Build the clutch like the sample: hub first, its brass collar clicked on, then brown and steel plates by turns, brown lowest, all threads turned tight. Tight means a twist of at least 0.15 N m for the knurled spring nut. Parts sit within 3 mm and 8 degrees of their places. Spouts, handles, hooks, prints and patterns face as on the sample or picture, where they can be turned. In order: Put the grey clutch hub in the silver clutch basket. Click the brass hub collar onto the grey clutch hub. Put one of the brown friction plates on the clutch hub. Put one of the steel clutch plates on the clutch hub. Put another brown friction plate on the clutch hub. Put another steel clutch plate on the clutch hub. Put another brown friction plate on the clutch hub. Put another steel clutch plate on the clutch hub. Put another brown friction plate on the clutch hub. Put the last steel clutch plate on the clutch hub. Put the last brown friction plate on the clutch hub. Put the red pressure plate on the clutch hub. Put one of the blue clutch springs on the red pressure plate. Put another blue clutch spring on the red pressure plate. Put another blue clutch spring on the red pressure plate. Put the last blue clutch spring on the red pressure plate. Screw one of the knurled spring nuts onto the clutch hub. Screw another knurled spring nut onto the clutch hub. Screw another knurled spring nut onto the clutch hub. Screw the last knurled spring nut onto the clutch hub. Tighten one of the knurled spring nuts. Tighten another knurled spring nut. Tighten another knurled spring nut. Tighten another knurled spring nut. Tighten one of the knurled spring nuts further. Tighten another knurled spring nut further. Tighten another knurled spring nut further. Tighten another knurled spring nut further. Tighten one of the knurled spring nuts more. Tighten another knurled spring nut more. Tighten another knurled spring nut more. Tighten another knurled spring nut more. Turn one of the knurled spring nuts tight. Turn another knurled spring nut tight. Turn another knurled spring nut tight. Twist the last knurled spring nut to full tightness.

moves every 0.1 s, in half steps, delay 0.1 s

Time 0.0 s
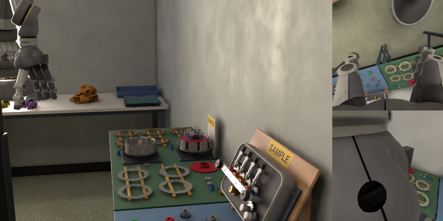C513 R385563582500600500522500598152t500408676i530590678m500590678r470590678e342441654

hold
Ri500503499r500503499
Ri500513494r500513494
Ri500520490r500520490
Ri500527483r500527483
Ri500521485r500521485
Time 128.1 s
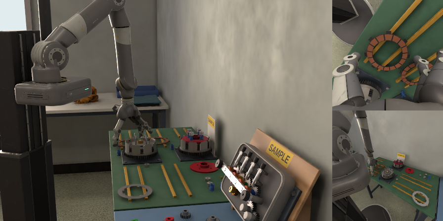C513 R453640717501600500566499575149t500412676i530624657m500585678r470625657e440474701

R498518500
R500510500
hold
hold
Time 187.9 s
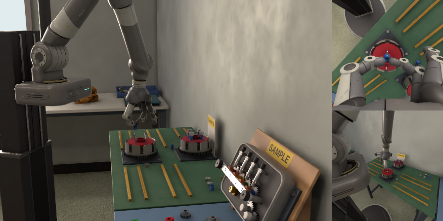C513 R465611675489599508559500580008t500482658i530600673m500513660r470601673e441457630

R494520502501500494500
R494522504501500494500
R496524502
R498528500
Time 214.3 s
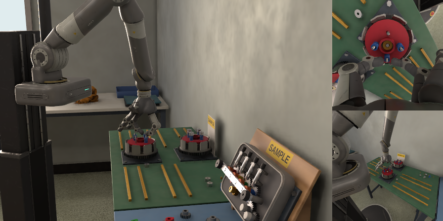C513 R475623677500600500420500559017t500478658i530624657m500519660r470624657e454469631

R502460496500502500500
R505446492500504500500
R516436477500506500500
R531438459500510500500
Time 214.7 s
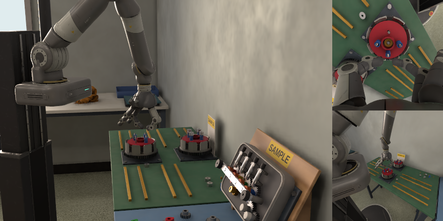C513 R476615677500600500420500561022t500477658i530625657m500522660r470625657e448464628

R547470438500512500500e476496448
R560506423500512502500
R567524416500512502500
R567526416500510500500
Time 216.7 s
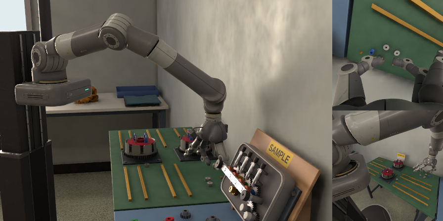C513 R541630593499600501449499586022t500476658i530625657m500522660r470625657e459510593

R527526468498504498500
R515520483498502498500
R507508493498502498500
R502502498
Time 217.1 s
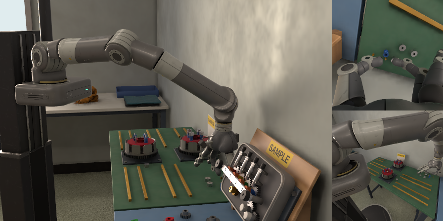C513 R549636583499600501454499589022t500476658i530625657m500522660r470625657e463522595

hold
hold
hold
hold
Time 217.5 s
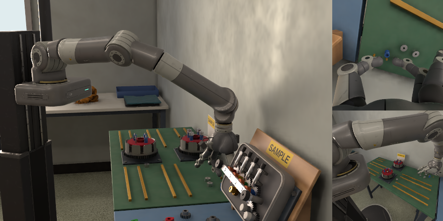C513 R550637582500600500454500589022t500476658i530625657m500522660r470625657e463522595

hold
R500506500
R500514500
R500522500
R500522500
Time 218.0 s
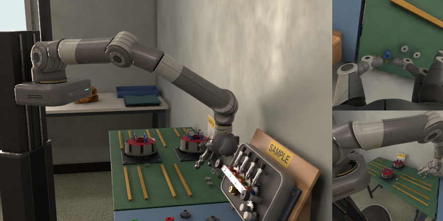C513 R550639582500600500454500589022t500476658i530625657m500522660r470625657e463523595

R498520502
R500516500
hold
R500502500
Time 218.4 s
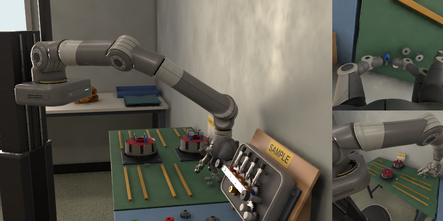C513 R550643582500600500454500589022t500476658i530625657m500522660r470625657e464526596

hold
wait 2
Rt500506500m500495500
hold
Rm500495500
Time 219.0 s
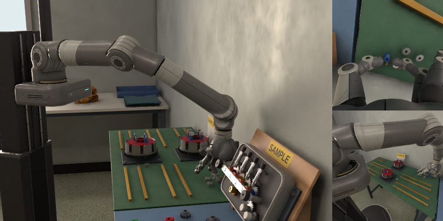C513 R550643582500600500454500589018t500479658i530625657m500520660r470625657e464526596

Rt500504500m500495500
Rm500495500
Rt500503500m500495500
Rt500499500m500499500
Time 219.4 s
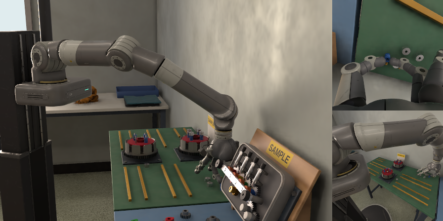C513 R550643582500600500454500589008t500483658i530625657m500514660r470625657e464526596

Rt500501498i500498501m500497498r500498502
Rt500502498i500494505m500496497r500493506
Ri500493506r500493506
Rt500504498i500492506m500495498r500492506
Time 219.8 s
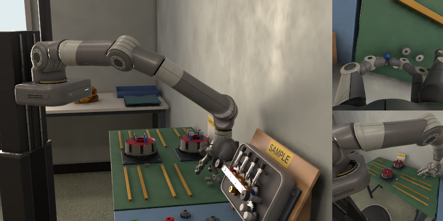C513 R550643582500600500454500589008t500482658i530621660m500514660r470621660e464526596

Ri500492506r500492506
Ri500492506r500492506
Ri500492505r500492505
Ri500492505r500492505
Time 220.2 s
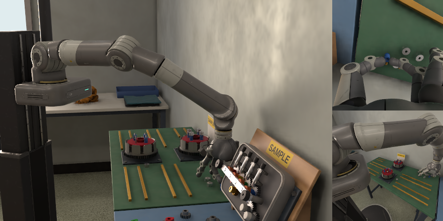C513 R550643582500600500454500589008t500482658i530611667m500513660r470611668e464526596

R500496500
R500488500i500494503r500494504
R498476500
R496468502500498500500i500496502
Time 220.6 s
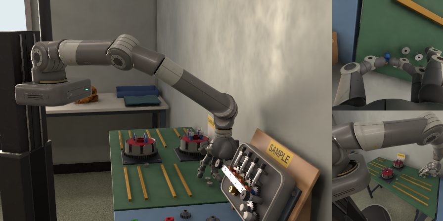C513 R549641582500600500454500589008t500483658i530603672m500514660r470603672e464525596

R491458511500496500500
R480446522500494500500r500500499
R463446537500492500500
R442460555502490500500r500500499e464422481
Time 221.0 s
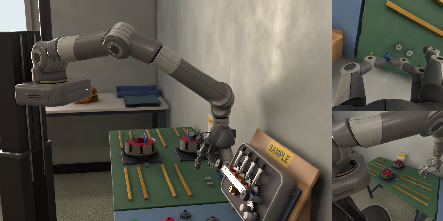C513 R546631586501600499451501587008t500483658i530600673m500514660r470601674e461515594

R430474570502488502500r500499501e463426485
R426478572500488502500
R426480572500490502500
R426480572502490502500
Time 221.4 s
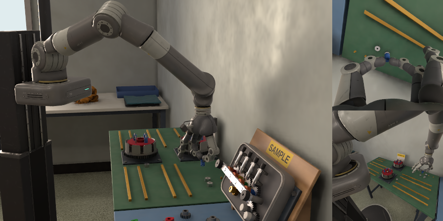C513 R531625601501600499444501583008t500483658i530600674m500514660r470601674e453497592

R426480572502490502500
R426480572500490502500
R428480572500488502500
R428480574502488502500e475454518
